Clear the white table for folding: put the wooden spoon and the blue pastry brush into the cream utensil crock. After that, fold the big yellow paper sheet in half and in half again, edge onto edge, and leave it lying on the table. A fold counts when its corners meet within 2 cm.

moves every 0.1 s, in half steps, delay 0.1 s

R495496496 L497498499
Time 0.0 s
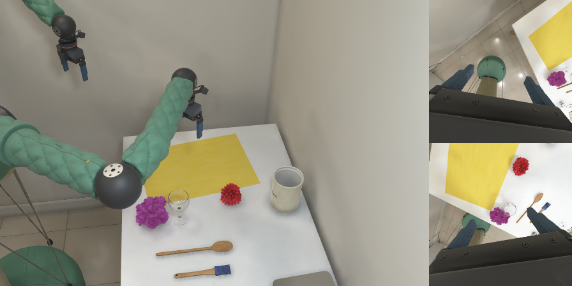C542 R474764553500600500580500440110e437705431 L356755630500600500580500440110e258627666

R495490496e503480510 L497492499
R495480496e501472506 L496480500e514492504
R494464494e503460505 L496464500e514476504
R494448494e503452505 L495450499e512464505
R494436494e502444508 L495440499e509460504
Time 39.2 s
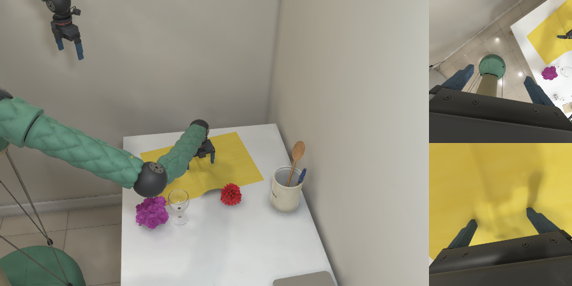C542 R484860603500600501594500534108e444762489 L356731630500600500580500440110e259602666

R500506500
R497510499
hold
R497504499
hold
hold
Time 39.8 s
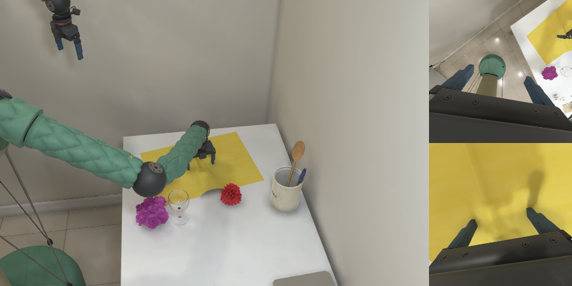C542 R484862603500600501594500534108e444763490 L356731630500600500580500440110e259602666

R497504499499500498490
R497504499499500498490
R496504500500500500490
R496504500500500500494
hold
hold
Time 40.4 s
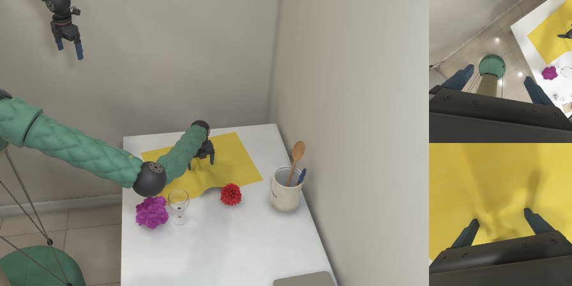C542 R484862603500600500594500533098e444763490 L356731630500600500580500440110e259602666

hold
hold
R497504499500500500490
R496504498502500499490
R496504498502500499490
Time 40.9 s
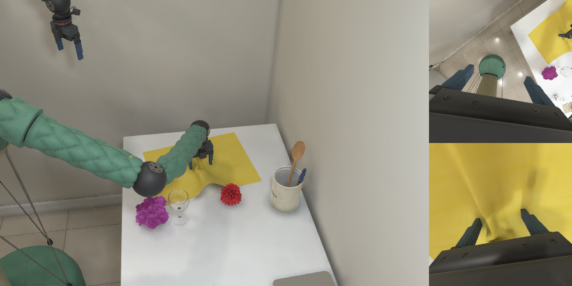C542 R484862603500600500594500533084e444763490 L356731630500600500580500440110e259602666

R496504500500500500490
R496504500500500500490
R497504499500500500490
R496504498500500500490
R495504499500500500490
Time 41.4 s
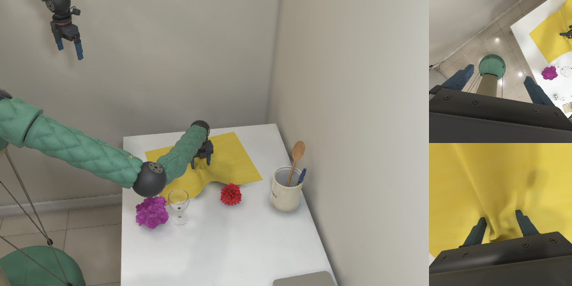C542 R484862603500600501594500533055e444763490 L356731630500600500580500440110e259602666

R495504499500500500490
R496504500500500500490
R496504500500500500494
hold
hold
